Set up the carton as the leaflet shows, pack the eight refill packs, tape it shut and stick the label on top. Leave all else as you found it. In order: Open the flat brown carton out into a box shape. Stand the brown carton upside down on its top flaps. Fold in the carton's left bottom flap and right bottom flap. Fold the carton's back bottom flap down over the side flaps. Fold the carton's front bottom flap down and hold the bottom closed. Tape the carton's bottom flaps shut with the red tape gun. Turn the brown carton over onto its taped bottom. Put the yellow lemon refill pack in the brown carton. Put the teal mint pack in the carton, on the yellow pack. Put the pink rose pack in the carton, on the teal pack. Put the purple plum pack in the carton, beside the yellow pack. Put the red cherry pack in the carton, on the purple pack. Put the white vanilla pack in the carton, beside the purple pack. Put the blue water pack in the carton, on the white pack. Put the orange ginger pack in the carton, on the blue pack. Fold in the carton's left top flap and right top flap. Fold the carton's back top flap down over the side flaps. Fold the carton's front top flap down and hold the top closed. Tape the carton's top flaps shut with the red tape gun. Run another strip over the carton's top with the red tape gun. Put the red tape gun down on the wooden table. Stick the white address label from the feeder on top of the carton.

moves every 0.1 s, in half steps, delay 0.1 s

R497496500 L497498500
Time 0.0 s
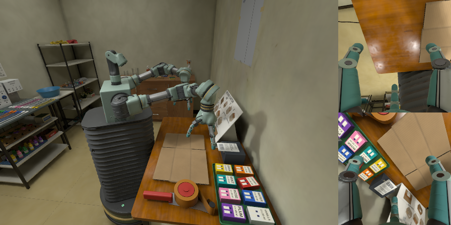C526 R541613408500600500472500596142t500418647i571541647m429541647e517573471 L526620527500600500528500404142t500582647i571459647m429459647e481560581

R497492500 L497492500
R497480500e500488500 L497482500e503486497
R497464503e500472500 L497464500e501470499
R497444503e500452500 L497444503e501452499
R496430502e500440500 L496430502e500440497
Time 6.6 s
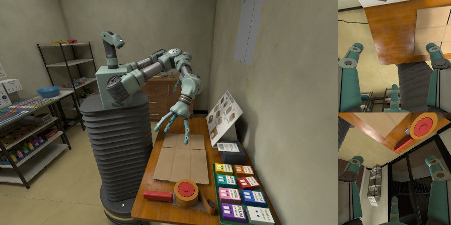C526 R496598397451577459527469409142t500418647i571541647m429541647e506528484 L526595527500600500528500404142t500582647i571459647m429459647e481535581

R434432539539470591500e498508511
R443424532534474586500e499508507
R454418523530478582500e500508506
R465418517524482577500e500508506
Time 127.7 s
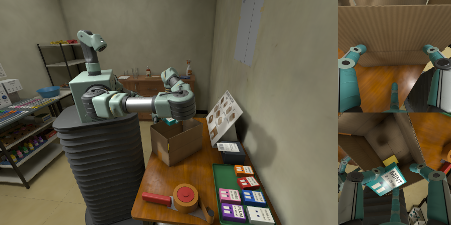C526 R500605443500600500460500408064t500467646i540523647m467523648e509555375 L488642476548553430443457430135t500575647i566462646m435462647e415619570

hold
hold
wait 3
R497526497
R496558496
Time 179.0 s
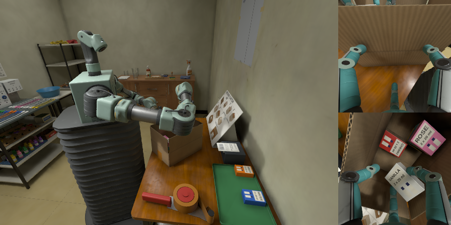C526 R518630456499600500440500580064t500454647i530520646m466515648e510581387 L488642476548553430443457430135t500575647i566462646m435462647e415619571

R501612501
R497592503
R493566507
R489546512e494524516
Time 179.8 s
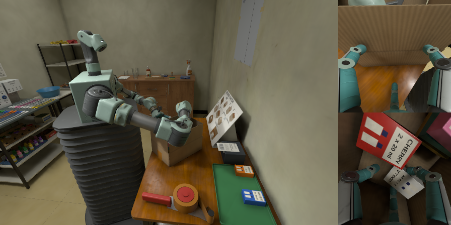C526 R518657459500600500440500580064t500454647i530520646m466515648e506595390 L488642476548553430443458430135t500575647i566462646m435462647e415619571

hold
R496506502
hold
R497502500
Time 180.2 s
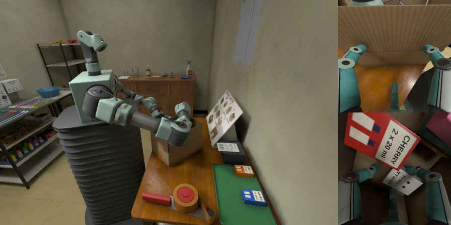C526 R517658460500600500440500580063t500454647i531520646m466514648e506595391 L488642476548553430443458430135t500575647i566462646m435462647e415619571

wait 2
R497500500i500499500m506500499
R497498500i499500500m500500501
Rt500498500i501501500m499501500
R497496497t500497500i501502500m497502500
R499492499t500495500i502503500m497503500
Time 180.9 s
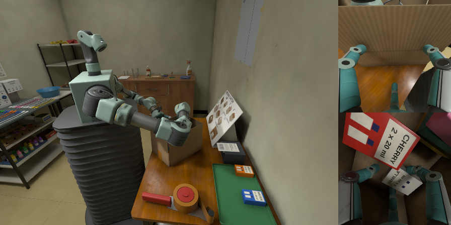C526 R517659461500600500440500580065t500454647i532519646m465514648e506596391 L488642476548553430443457430135t500575647i566462646m435462647e415619571

R499488499t500495500i508505500m493507499
R499476499t500499500m493508499
R500460497t500502500m496507499
R500430494t500504500i503501500
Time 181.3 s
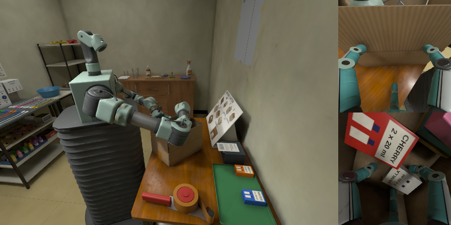C526 R517657461500600500440500580079t500449647i539524646m459521647e506594391 L488642476548553430443457430135t500575647i566462646m435462647e415619571

R500398489
R497364483
R493342472m501500500
R487334458
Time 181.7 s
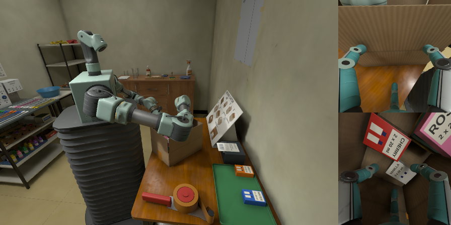C526 R517644459500600500440500580079t500452647i541524646m458523647e509587389 L488642476548553430443457430135t500575647i566462646m435462647e415619571

R485340440
R493364414499498499500
R509396391497494497500
R541434374497486492500
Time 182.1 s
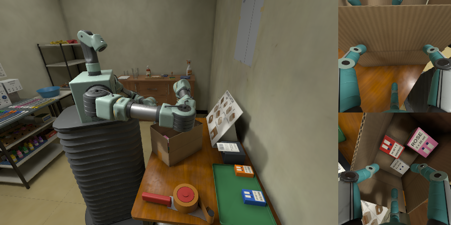C526 R516619451501600500440500580079t500452647i541524646m459523647e511570382 L488642476548553430443457430135t500575647i566462646m435462647e415619571

R573464366495478487500
R600488363495470482500
R614504366494466478500
R621518367491464475500
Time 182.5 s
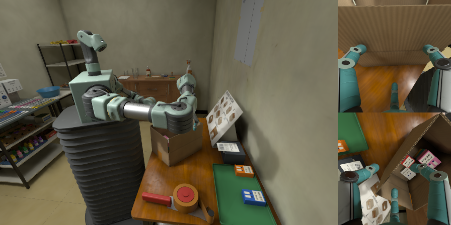C526 R525611431506600499433505574079t500453647i541524646m459523647e506562364 L488642476548553430443458430135t500575647i566462646m435462647e415619571

R622530368489464474500
R621538370488464475500
R620544368488464475500
R620546368485464475500
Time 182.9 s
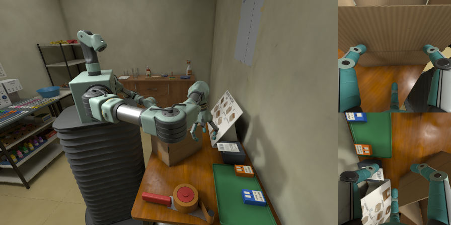C526 R545615410520598497421518559079t500453647i541524646m459523647e499562351 L488642476548553430443458430135t500575647i566462646m435462647e415619571

R621548370485466475500
R621548370483466474500
R620550371482466475500
R621548372481466474500
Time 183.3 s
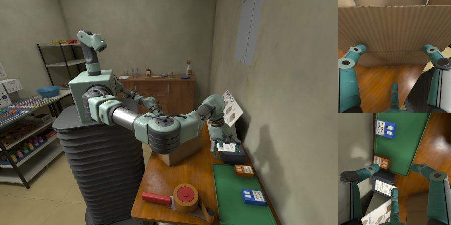C526 R564623390532594495415532541079t500453647i541524646m459523647e494566344 L488642476548553430443458429135t500575647i566462646m435462647e415619571

R618550375482468475500
R608558387482472478500
R590568403485476481500
R563580433488484486500
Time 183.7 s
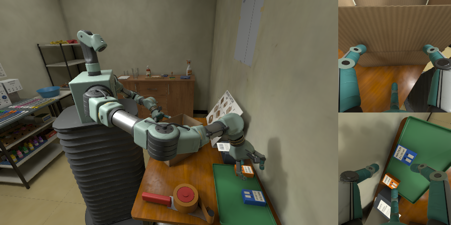C526 R584631369545589493414545522079t500453647i541524646m459523647e493571344 L488642476548553430443458429135t500575647i566462646m435462647e415619571

R537584460
R518578484497496494500
R506562497
R500538503
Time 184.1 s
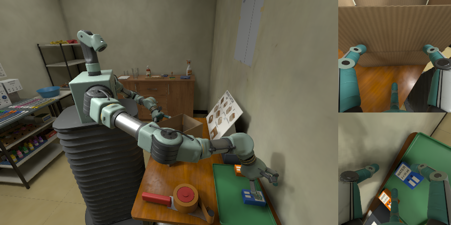C526 R592644360550586492415551513079t500453647i541524646m459523647e495579348 L488642476548553430443458429135t500575647i566462646m435462647e415619571

R497518503
hold
hold
hold
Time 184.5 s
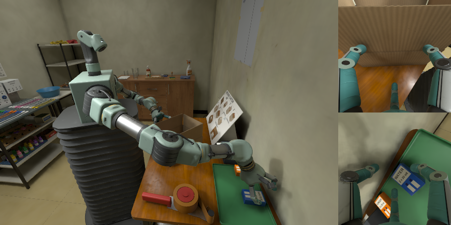C526 R593649360551586492415551513079t500453647i541524646m459523647e496582350 L488642476548553430443458429135t500575647i566462646m435462647e415619571

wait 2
R496496504
R496494504
hold
R496494502
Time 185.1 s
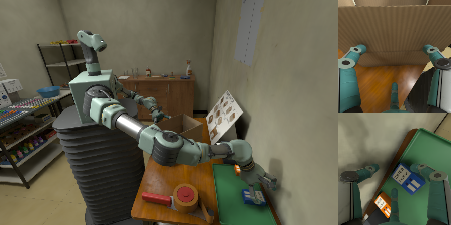C526 R593650360551586492415551513079t500453647i541524646m459523647e496582350 L488642476548553430443458429135t500575647i566462646m435462647e415619571

hold
hold
R497506503t500501500i499499501m501500500
R499516507500502500500t500505499i494496500m506497499
R499526507t500501500i500499500m501500500
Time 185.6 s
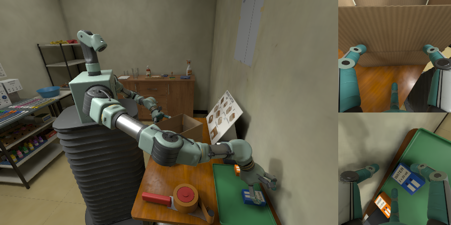C526 R593650360551586492415551513078t500453647i541524647m459523647e495582350 L488642476548553430443458429135t500575647i566462646m435462647e415619571

R499532507i500500499
R499532504i502501500m498501500
R497528503
hold
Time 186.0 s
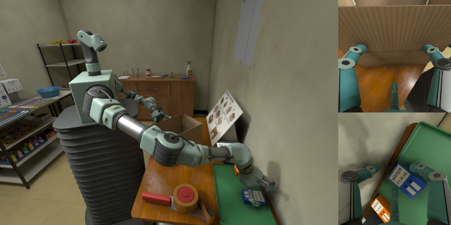C526 R593655361551586492415551514076t500454647i540523646m460523647e496584352 L488642476548553430443458429135t500575647i566462646m435462647e415619571

hold
hold
hold
Ri491495500m509495500
hold
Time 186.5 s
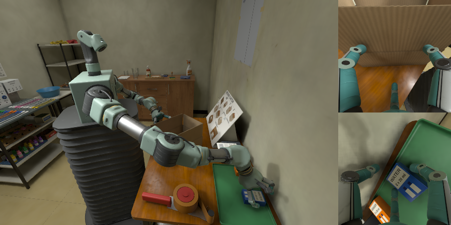C526 R593657361551586492415551514076t500454647i540523647m460523647e496586353 L488642476548553430443458429135t500575647i566462646m435462647e415619571

hold
Ri496498500
Ri494497500m505497500
Ri492497499m508496499
Ri489496498m510496498
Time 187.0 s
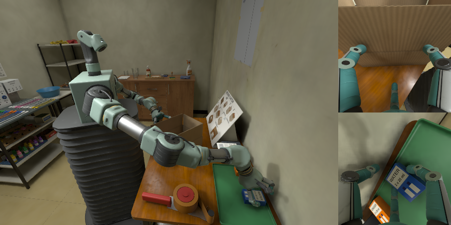C526 R593657361551586492415551514066t500454647i533519647m467519647e496586353 L488642476548553430443458429135t500575647i566462646m435462647e415619571

Ri488497497m512497497
Ri487497497m513498497
Ri486498496m514499496
hold
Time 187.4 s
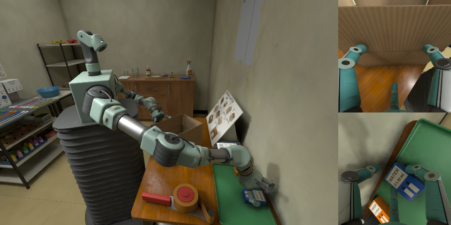C526 R593657361551586492415551514064t500454647i532517647m467517647e496586353 L488642476548553430443458429135t500575647i566462646m435462647e415619571

hold
R496486502
R496472502
R490448507
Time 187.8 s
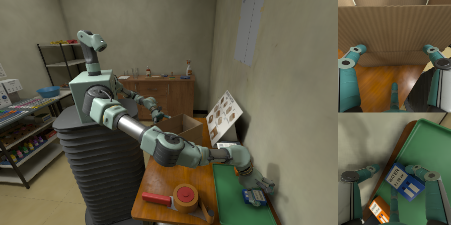C526 R593657361551586492415551514063t500454647i532517647m467517647e496586353 L488642476548553430443458429135t500575647i566462646m435462647e415619571

R481428518
R462410538501502501500
R440402562503506503500
R418400582506512508500
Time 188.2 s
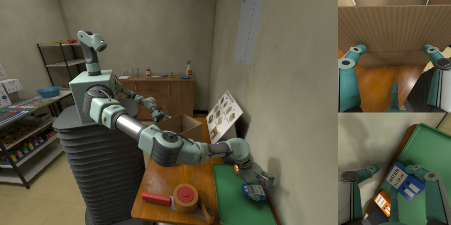C526 R590646365551586492415551514063t500454647i532517647m467517647e494579346 L488642476548553430443458429135t500575647i566462646m435462647e415619571

R405400597510518512500
R395402604515524516500
R392402610516528521500
R391400609518530522500
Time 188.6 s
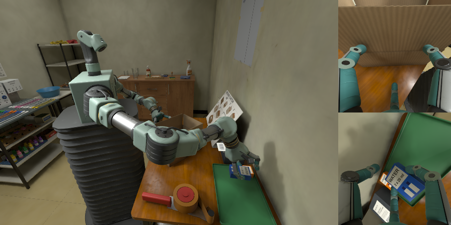C526 R576631379545589492415545525063t500454647i532517647m467517647e492571342 L488642476548553430443458429135t500575647i566462646m435462647e415619571

R391402612518532525500
R391402612518532525500e530444533
R388406615515534525500
R387414616515534525500
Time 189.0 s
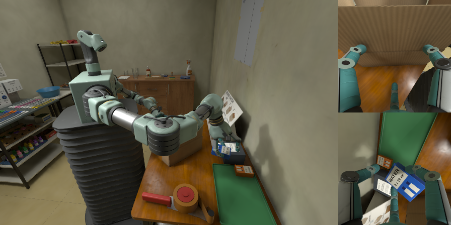C526 R561618394534594494415534541063t500454647i532517647m467517647e494565344 L488642476548553430443458430135t500575647i566462646m435462647e415619571

R384422619512534525500
R383434623512534525500
R383446626511534526500
R388464633509534525500
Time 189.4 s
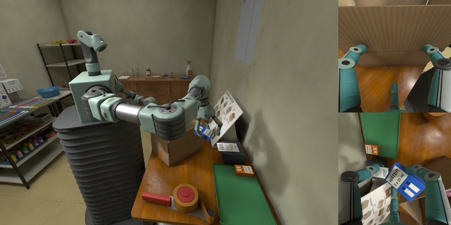C526 R543606412522598496421520559063t500454647i532517647m467517647e499557352 L488642476548553430443458430135t500575647i566462646m435462647e415619571

R395480640509534525500
R402498647508532524500
R411510646506530522500
R423514630503522517500
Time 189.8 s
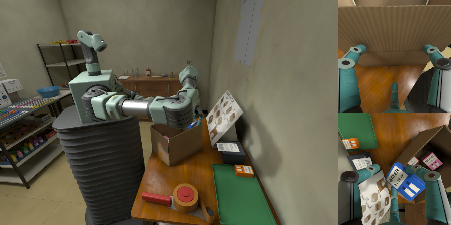C526 R526602434508600498432507573063t500454647i532517647m467517647e507557367 L488642476548553430443458429135t500575647i566462646m435462647e415619571

R436512607503516511500
R457508570
R476502535
R490500510501502501500
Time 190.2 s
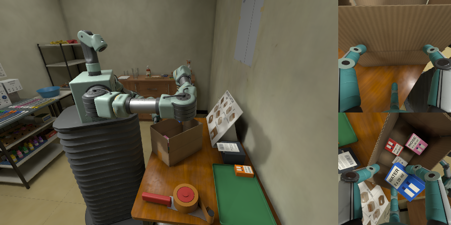C526 R515605453501600499440501580063t500454647i532517647m467517647e511561384 L488642476548553430443457430135t500575647i566462646m435462647e415619571

hold
R499498499501500501500
hold
R500510500
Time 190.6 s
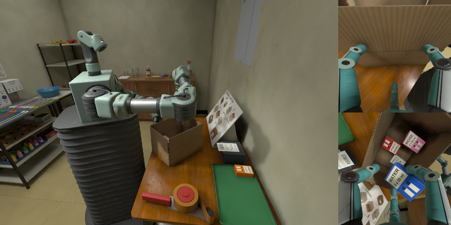C526 R514605454500600500441500580063t500454647i532517647m467517647e512561386 L488642476548553430443458430135t500575647i566462646m435462647e415619571

R501536501
R506572505
R510606510
R513628515
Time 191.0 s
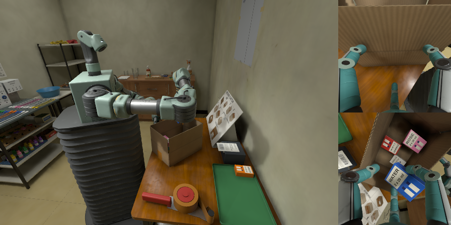C526 R515611455500600500440500580063t500454647i532517647m467517647e512567386 L488642476548553430443458430135t500575647i566462646m435462647e415619571

R516640518
R513638515
R510630512
R505610507
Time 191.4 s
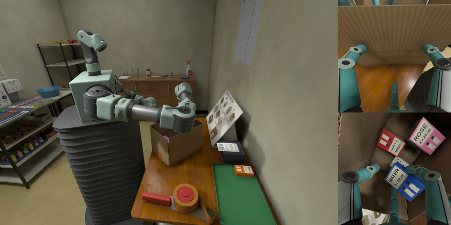C526 R517631457499600500440500580063t500454647i532517647m467517647e510578388 L488642476548553430443457429135t500575647i566462646m435462647e415619571

R500588506
R495564506
R492544509
R489530512
